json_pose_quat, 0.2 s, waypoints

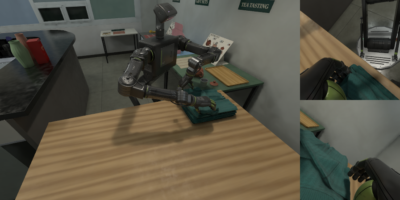R 524 -145 914, 24 35 -91, 50 75 42, 60, tips 15 9 124, 21 84 125, 4 84 125, -12 85 122, -28 86 109. L 334 -46 921, 28 33 -90, 69 59 43, 62, tips 15 -8 124, 21 -85 125, 4 -85 126, -13 -85 122, -27 -88 109. Base. Camera 718 -814 1488, -55 55 -63, 72 70 -3
{"right": {"position": [0.524, -0.145, 0.914], "rotation": [0.064, 0.284, 0.934, 0.206], "gripper": 0.060, "thumb": [0.015, 0.009, 0.124], "index": [0.021, 0.084, 0.125], "middle": [0.004, 0.084, 0.125], "ring": [-0.012, 0.085, 0.122], "little": [-0.028, 0.086, 0.109]}, "left": {"position": [0.334, -0.046, 0.921], "rotation": [0.059, 0.401, 0.888, 0.215], "gripper": 0.062, "thumb": [0.015, -0.008, 0.124], "index": [0.021, -0.085, 0.125], "middle": [0.004, -0.085, 0.126], "ring": [-0.013, -0.085, 0.122], "little": [-0.027, -0.088, 0.109]}, "base": [0.000, 0.000, 0.000]}

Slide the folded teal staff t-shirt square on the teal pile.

{"right": {"position": [0.525, -0.143, 0.914], "little": [-0.028, 0.087, 0.109]}, "left": {"position": [0.336, -0.048, 0.921], "rotation": [0.063, 0.437, 0.871, 0.215]}, "base": [0.000, 0.000, 0.001]}
